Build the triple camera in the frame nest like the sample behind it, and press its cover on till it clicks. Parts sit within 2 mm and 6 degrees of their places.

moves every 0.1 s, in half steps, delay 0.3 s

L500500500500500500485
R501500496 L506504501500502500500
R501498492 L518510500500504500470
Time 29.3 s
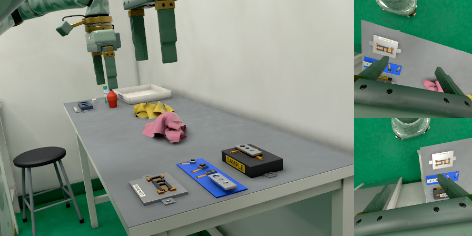C514 R491508392500600499458501591110e505458321 L456526467499600500458500591110e391471499

R506498485 L538522503500510500500
R509500477 L562534504500514500484
R512500471 L578548506500520500500
R514498468 L586556507500524498485
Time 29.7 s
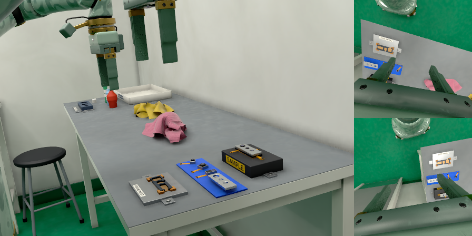C514 R491508391500600499458501591110e505458320 L460528468499600500461500592080e395472499

R515498466 L586560507500526498500
R515500466 L584562509500524498485
R512500467 L584566509500524498500
R512500473 L580570508500526498491
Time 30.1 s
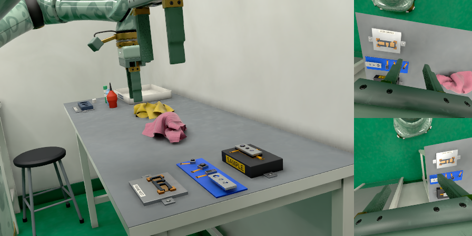C514 R494508384500600499458501591110e506459313 L477540470498600500476500597049e411476497

R507498481 L576574506501526496500
R504498488 L570578507501524496500
L560582506500522498500
L546584504500518498500
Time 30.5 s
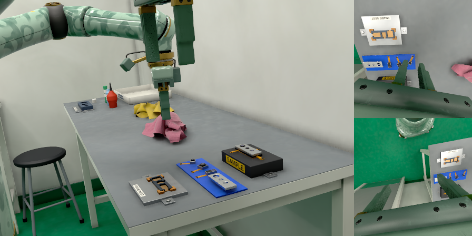C514 R497508379500600499458501591110e506459307 L493554471499600500494500600025e426486493

L530572502500512498500
L514552502
L506528501
L502510500
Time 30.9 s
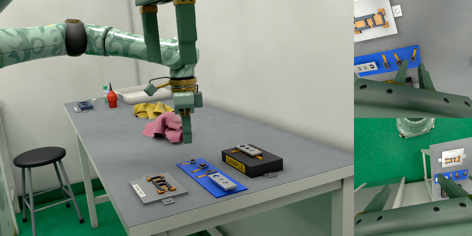C514 R497508378500600499458501591110e506459307 L503571472498600500507500600025e436497488

L500500500500500498500
hold
hold
hold
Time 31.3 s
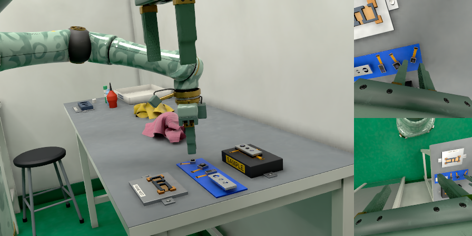C514 R497508378500600499458501591110e506459307 L504575472499600500507500600025e436500488

hold
L498496500
hold
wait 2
L500506500
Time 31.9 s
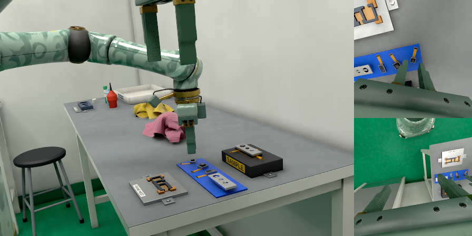C514 R497508378500600499458501591110e506459307 L504574473500600500507500600025e436499488

L498514500
L498524498
L498526500
L498524500
L500518500502500500500
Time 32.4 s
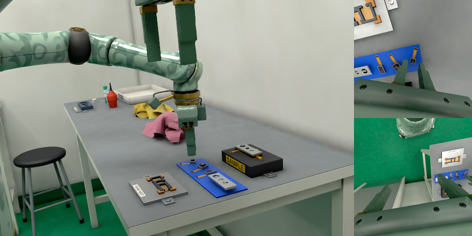C514 R497508378500600499458501591110e506459307 L504577473499600500507500600025e436501488

L500512498
hold
L498500500
L498498500500500500485
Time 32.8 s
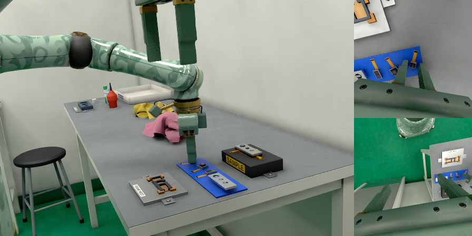C514 R497508378500600499458501591110e506459307 L504581472499600501507499600025e437503487

hold
hold
hold
L500500500500500500496
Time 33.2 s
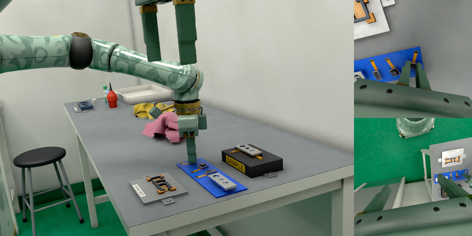C514 R497508378500600499458501591110e506459307 L504582472499600501507499600013e437503487

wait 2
L498484500e498484502
L498472500
L496464497500506500500
L495468493500514500500
L491478489500530500500
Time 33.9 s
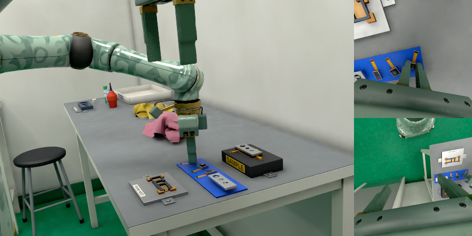C514 R497508378500600499458501591110e506459307 L504580473499600501507499600013e437501487

L488490480500546500500
L481498473500566500500
L478500467500580500500
L475500462500592500500
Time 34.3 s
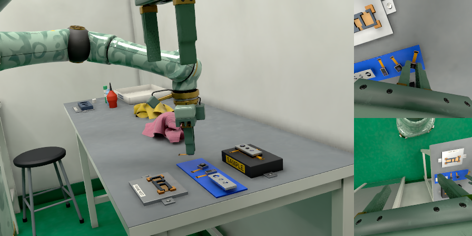C514 R497508378500600499458501591110e506459307 L503574471499600501522499598013e435499488

L473498458500600500500
L473498458500602500500e491508507
L471500458500602500500e493508505
L471500458500604500500e494512503
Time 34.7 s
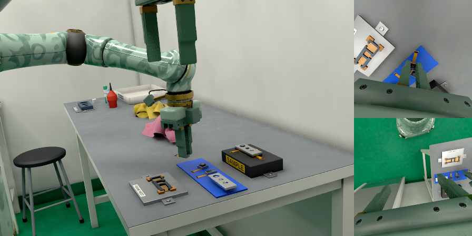C514 R497508378500600499458501591110e506459307 L498575464500600501573500568013e433502490

L471498458500604500500e496514501
L471498458500604500500
L473500458500602500500
L475500460500600500500
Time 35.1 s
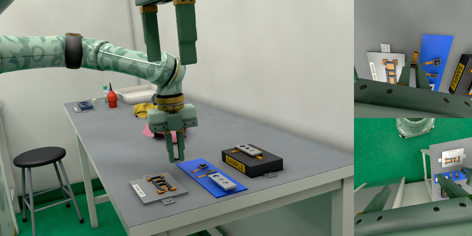C514 R497508378500600499458501591110e506459307 L493575455500600501600500501013e432504491

L475500460500594500500
L478498467500580500500
L481500473500566500500
L486504482500546500500
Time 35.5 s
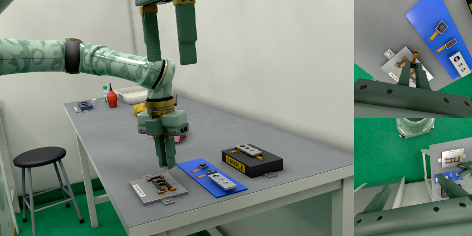C514 R497508378500600499458501591110e506459307 L487575446500600500575500434013e431508491

L492506487500530500500
L497512494500514500500
L498516498500506500500
L498512500
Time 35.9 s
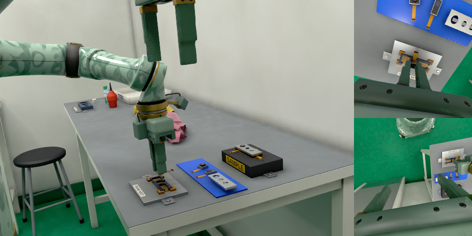C514 R497508378500600499458501591110e506459307 L484575441500600500541500409013e432510490

hold
hold
hold
L500504500
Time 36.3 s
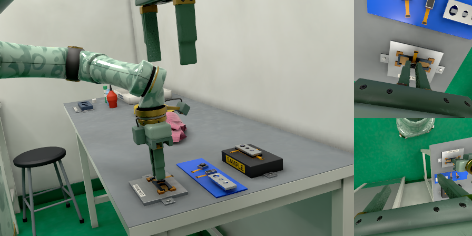C514 R497508378500600499458501591110e506459307 L484578441500600500536500407013e432512490

L502508500
hold
L500504498
L498504498
L498506500
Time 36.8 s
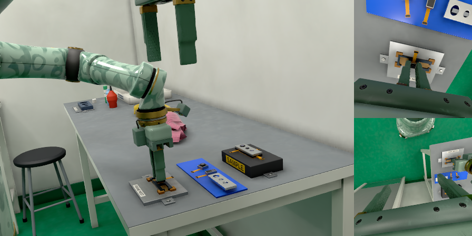C514 R497508378500600499458501591110e506459307 L484579441500600500537500407013e432512490

L500504500
L500504500
hold
hold
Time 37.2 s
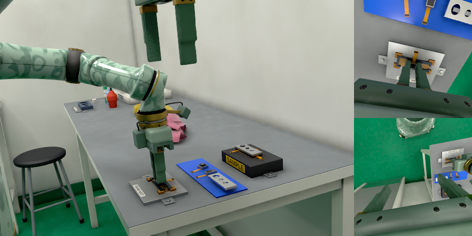C514 R497508378500600499458501591110e506459307 L484580441500600500537500407013e432513490

hold
L500500500502500500510
L500500500502500500509
hold
hold
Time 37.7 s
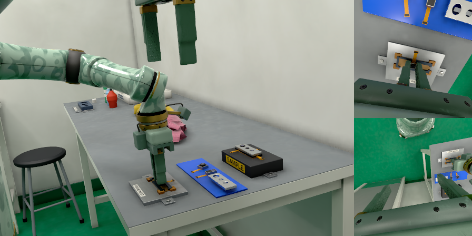C514 R497508378500600499458501591110e506459307 L484580441500600500537500407013e432513489

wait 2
L498486500
L500474500
L513468506
L531474512500500500503
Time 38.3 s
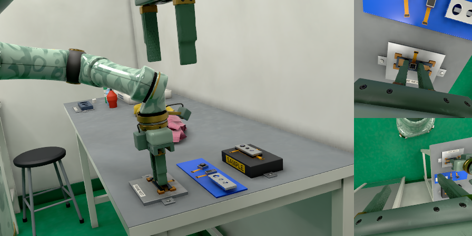C514 R497508378500600499458501591110e506459307 L484580441499600501537501407022e432513489

L558484522
L579494528
L591498530
L593500532500500500500
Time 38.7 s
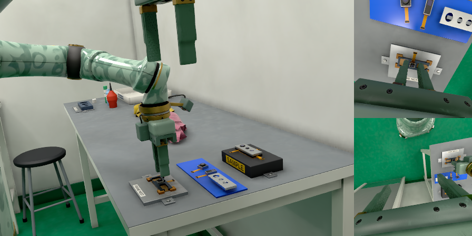C514 R497508378500600499458501591110e506459307 L488575443500600501537501407025e435510488

L581500529
L566502523
L541508513
L517512506
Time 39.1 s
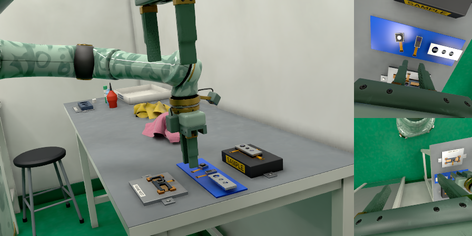C514 R497508378500600499458501591110e506459307 L507575449498600500537501407025e444511480

hold
hold
L500500500
hold
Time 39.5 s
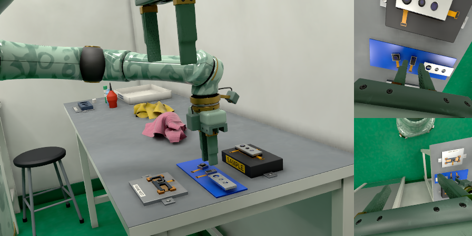C514 R497508378500600499458501591110e506459307 L514576452499600501537501407025e447513476

L500502500
L498510500
L498520500
L498524500
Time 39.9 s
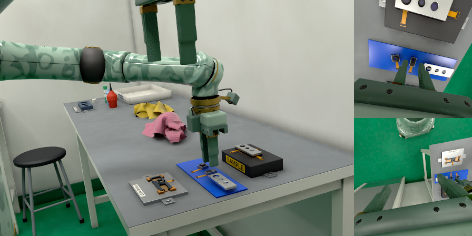C514 R497508378500600499458501591110e506459307 L514577452499600501537501407025e447513476

L500520500
L498512500
L498504500
hold
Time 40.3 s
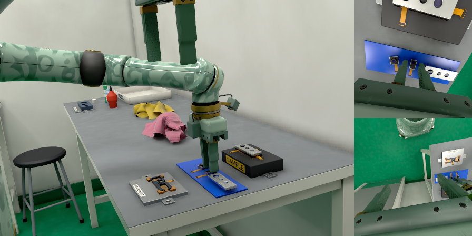C514 R497508378500600499458501591110e506459307 L514581452499600501537501407025e447515476

L500500500
L500500500498500500485
hold
hold
hold
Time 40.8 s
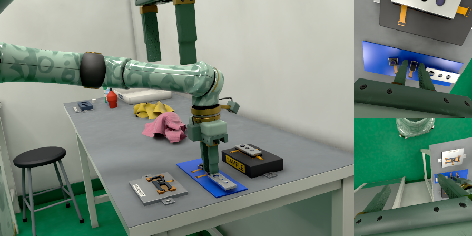C514 R497508378500600499458501591110e506459307 L514582452499600500536501407020e446516475

hold
L498498498500500500496
hold
L500498500
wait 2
L498486500
L496472497502498500500
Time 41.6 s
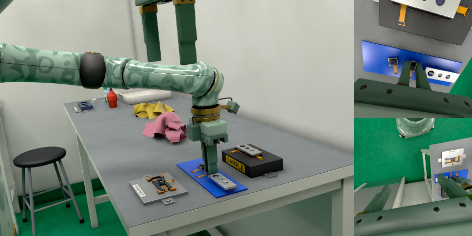C514 R497508378500600499458501591110e506459307 L514582452499600500537500407013e446516476

L493464495502490500500
L485468492500478502500
L470478482498452500500e487472521
L455492472500428500500
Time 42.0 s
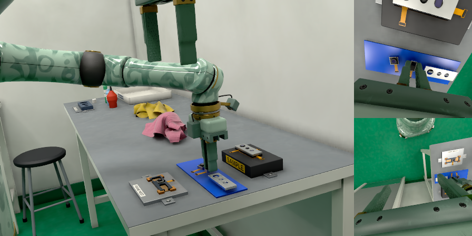C514 R497508378500600499458501591110e506459307 L514578452499600501538501407013e446513477

L442498466500410500500
L436500461500402502500
L436498461500398502500
L436500461500398502500
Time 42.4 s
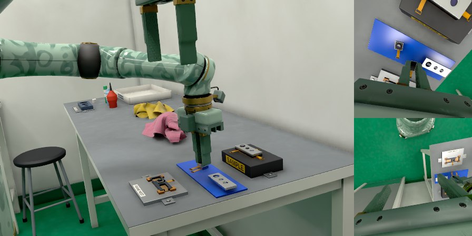C514 R497508378500600499458501591110e506459307 L507575447500600501570501429013e443508481

L438500464500402502500
L444500466500410502500
L457506474500432502500
L472512482500456502500
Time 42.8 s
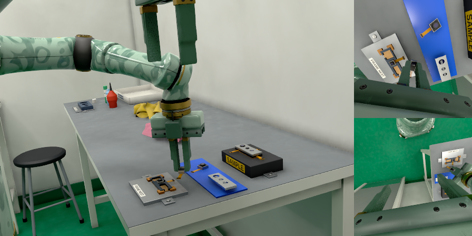C514 R497508378500600499458501591110e506459307 L494575440500600501600501493013e440503485

L487518490500478500500
L495518495
L498512500
hold
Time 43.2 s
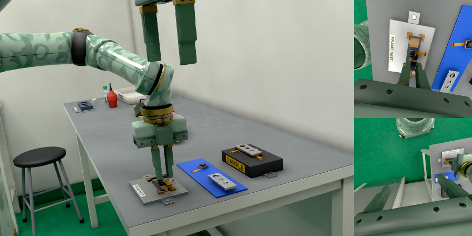C514 R497508378500600499458501591110e506459307 L486577435498600501593501536013e440502485

hold
hold
L500500500
L500502500498500500500
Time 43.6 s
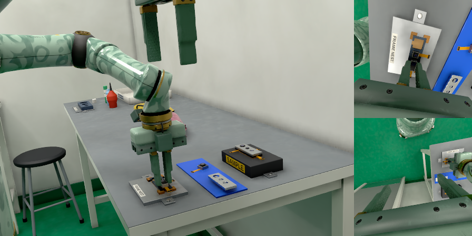C514 R497508378500600499458501591110e506459307 L486579435499600501593501537013e439503485

hold
L498502500
L500502498
L500504498
L500506500
L498506500
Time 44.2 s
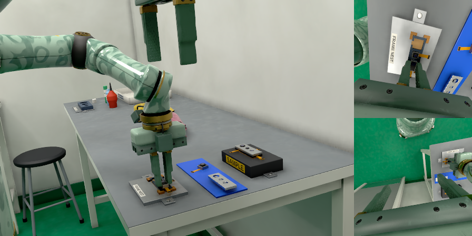C514 R497508378500600499458501591110e506459307 L486580435499600500593501537013e439503485

hold
hold
L498502500500500500510
L498502500500500500509
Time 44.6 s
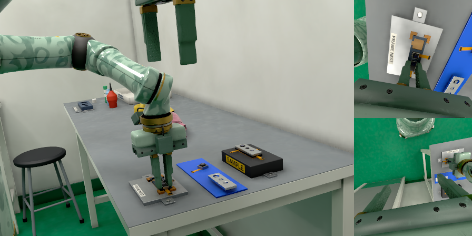C514 R497508378500600499458501591110e506459307 L486580435499600501593501537013e439504485

hold
hold
hold
hold
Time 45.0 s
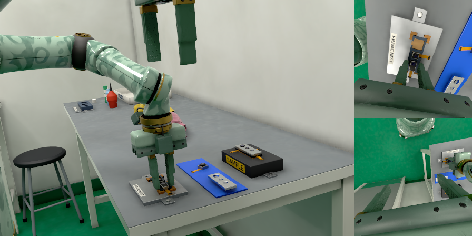C514 R497508378500600499458501591110e506459307 L486580435499600501593500537023e439504485

L498488500
L502476502
L512470514500496500500
L525474527500492500509
L544484552500486500500
L561492571500482500500
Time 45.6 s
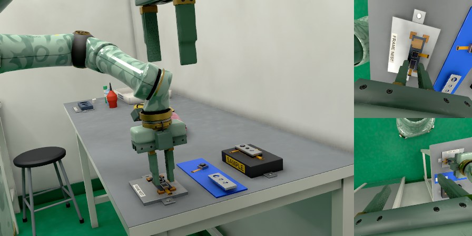C514 R497508378500600499458501591110e506459307 L487577436499600500593501537022e439502486

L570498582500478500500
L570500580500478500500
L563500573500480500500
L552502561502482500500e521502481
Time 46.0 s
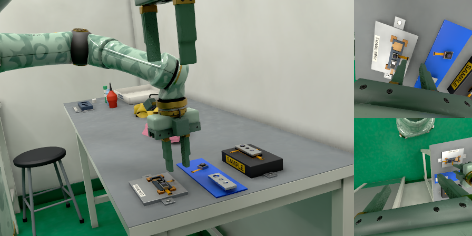C514 R497508378500600499458501591110e506459307 L499575449499600500587501549031e439501485

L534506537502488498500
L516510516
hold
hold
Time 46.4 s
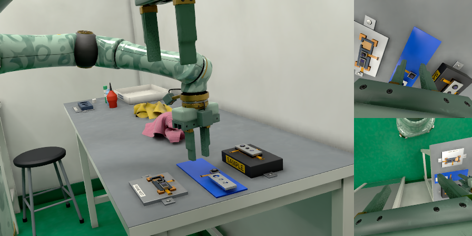C514 R497508378500600499458501591110e506459307 L509575462498600500581502559031e443503482

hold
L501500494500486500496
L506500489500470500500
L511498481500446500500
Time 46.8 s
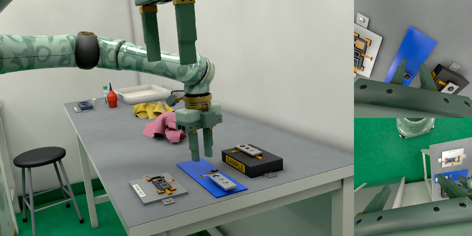C514 R497508378500600499458501591110e506459307 L510576462499600500581501559031e443503482

L514498474500424500500
L514500470500410500500
L516500470500408500500
L516498472500408500500e524480473
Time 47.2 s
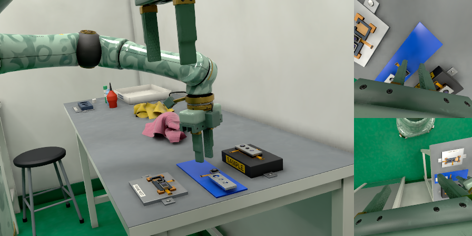C514 R497508378500600499458501591110e506459307 L512576459499600500554501584027e446502479

L514498472502414500500
L511498479500436500500
L506500487500462500500
L503500496500482500500
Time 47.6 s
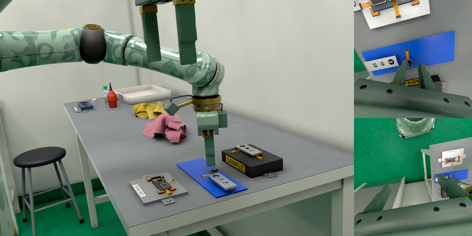C514 R497508378500600499458501591110e506459307 L515576453499600501492499600027e450499474

hold
hold
hold
L498508500
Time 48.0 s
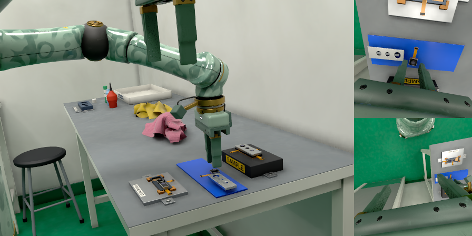C514 R497508378500600499458501591110e506459307 L516577451499600500475499597027e451498472

L498518500500502498500
L498522500
L498520500500500498500
L500512500
hold
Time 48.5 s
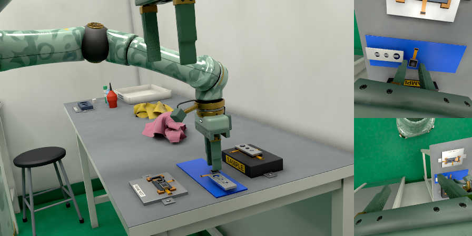C514 R497508378500600499458501591110e506459307 L516580451499600500475499597027e451500472

hold
L498500498500500500488
hold
hold
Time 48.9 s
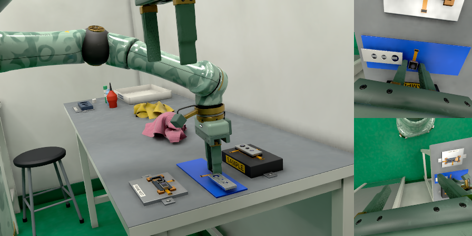C514 R497508378500600499458501591110e506459307 L516581452500600501475499597027e451501472

hold
hold
L500500500500500500495
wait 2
L498500500
hold
L498492500
L498480500
L496468499500504500500
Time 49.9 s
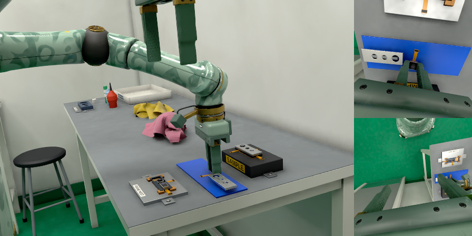C514 R497508378500600499458501591110e506459307 L516581451500600501475499597019e451501472

L488464498500514500500
L472470496500532500500
L452484494500556500500
L437494492500574500500e462492543
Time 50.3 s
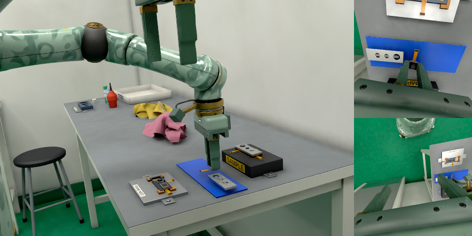C514 R497508378500600499458501591110e506459307 L515576451500600501479499598019e450498474

L427500490500586500500e458498545
L423500488500592502500e456502543
L421500488500594502500
L423500490500592502500
